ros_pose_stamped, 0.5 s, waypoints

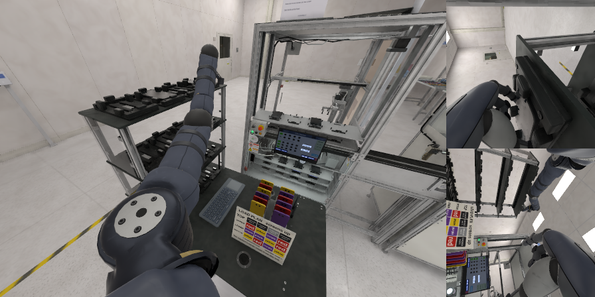R 360 -86 294, 79 56 -25, -36 76 55, 72, tips 15 -12 123, 15 105 123, 6 43 74, -10 40 66, -22 39 60. L 451 867 659, -37 70 -61, -88 -47 0, 47, tips 14 -5 124, 15 -89 125, 6 -45 63, -10 -43 56, -22 -42 51. Base. Head 57 34. Camera 98 76 818, 44 69 -57, 84 -54 0
right_pose: {position: {x: 0.3596, y: -0.0864, z: 0.2938}, orientation: {x: -0.005, y: 0.792, z: 0.349, w: 0.501}}
right_gripper: {position: 0.0715}
right_thumb: {thumb_x: 0.0153, thumb_y: -0.0120, thumb_z: 0.1231}
right_index: {index_x: 0.0153, index_y: 0.1054, index_z: 0.1234}
right_middle: {middle_x: 0.0063, middle_y: 0.0435, middle_z: 0.0743}
right_ring: {ring_x: -0.0102, ring_y: 0.0399, ring_z: 0.0660}
right_little: {little_x: -0.0217, little_y: 0.0386, little_z: 0.0599}
left_pose: {position: {x: 0.4513, y: 0.8670, z: 0.6586}, orientation: {x: -0.768, y: 0.464, z: 0.378, w: 0.227}}
left_gripper: {position: 0.0465}
left_thumb: {thumb_x: 0.0144, thumb_y: -0.0052, thumb_z: 0.1244}
left_index: {index_x: 0.0148, index_y: -0.0888, index_z: 0.1250}
left_middle: {middle_x: 0.0065, middle_y: -0.0446, middle_z: 0.0629}
left_ring: {ring_x: -0.0103, ring_y: -0.0428, ring_z: 0.0560}
left_little: {little_x: -0.0220, little_y: -0.0423, little_z: 0.0508}
base: {forward: 0.0000, left: 0.0000, turn_left: 0.000}
head: {pan: 1.002, tilt: 0.602}

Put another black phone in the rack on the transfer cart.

right_pose: {position: {x: 0.3594, y: -0.0869, z: 0.2938}, orientation: {x: -0.004, y: 0.792, z: 0.350, w: 0.501}}
right_gripper: {position: 0.0716}
right_thumb: {thumb_x: 0.0150, thumb_y: -0.0127, thumb_z: 0.1222}
right_index: {index_x: 0.0154, index_y: 0.1059, index_z: 0.1233}
right_middle: {middle_x: 0.0063, middle_y: 0.0435, middle_z: 0.0744}
right_ring: {ring_x: -0.0103, ring_y: 0.0401, ring_z: 0.0654}
right_little: {little_x: -0.0215, little_y: 0.0386, little_z: 0.0599}
left_pose: {position: {x: 0.4504, y: 0.8664, z: 0.6593}, orientation: {x: -0.768, y: 0.464, z: 0.378, w: 0.227}}
left_gripper: {position: 0.0575}
left_thumb: {thumb_x: 0.0146, thumb_y: 0.0052, thumb_z: 0.1244}
left_index: {index_x: 0.0150, index_y: -0.0991, index_z: 0.1249}
left_middle: {middle_x: 0.0065, middle_y: -0.0441, middle_z: 0.0659}
left_ring: {ring_x: -0.0103, ring_y: -0.0419, ring_z: 0.0574}
left_little: {little_x: -0.0218, little_y: -0.0423, little_z: 0.0523}
